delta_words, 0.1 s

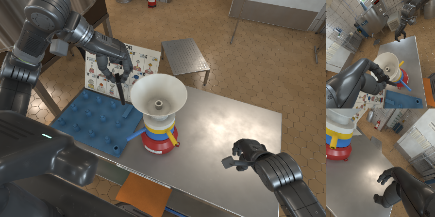R 259 616 253, 0 100 0, 13 0 99, 35, tips 15 22 124, 24 72 125, 7 72 125, -10 40 66, -21 39 60. L -127 383 404, -1 100 -1, -98 -1 -22, 10, tips 16 -33 124, 23 -58 125, 7 -57 125, -10 -42 56, -22 -42 51. Base. Camera 810, 1 79 61, 100 -1 0

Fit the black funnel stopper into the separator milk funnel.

R right 0 tipaway 0 close 1t500500500i500500500m500500500r500500500l500500500 L right 20 up 19 away 8 ccw 9 close 10t500489497i499505498m499507497r500500500l501501501 B500500500
